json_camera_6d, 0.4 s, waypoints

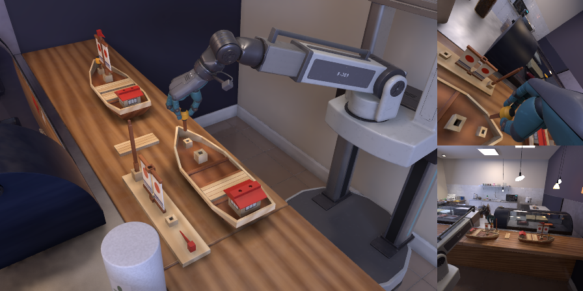R -100 -95 1104, -7 63 77, -96 18 -23, 20, tips 15 30 122, 25 64 123, 6 65 123, -8 29 64, -17 31 56. Base. Camera 787, 0 -80 -60
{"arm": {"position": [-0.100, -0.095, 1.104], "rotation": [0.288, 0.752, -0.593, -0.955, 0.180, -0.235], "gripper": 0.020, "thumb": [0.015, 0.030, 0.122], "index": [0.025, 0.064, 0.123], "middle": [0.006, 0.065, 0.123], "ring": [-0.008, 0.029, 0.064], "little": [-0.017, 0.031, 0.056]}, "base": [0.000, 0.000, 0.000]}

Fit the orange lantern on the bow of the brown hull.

{"arm": {"position": [-0.096, -0.081, 1.172], "rotation": [0.045, 0.785, -0.618, -0.999, 0.030, -0.034], "gripper": 0.005, "thumb": [0.017, 0.041, 0.118], "index": [0.023, 0.056, 0.121], "middle": [0.006, 0.060, 0.121], "ring": [-0.008, 0.029, 0.063], "little": [-0.017, 0.031, 0.057]}, "base": [0.000, 0.000, 0.000]}
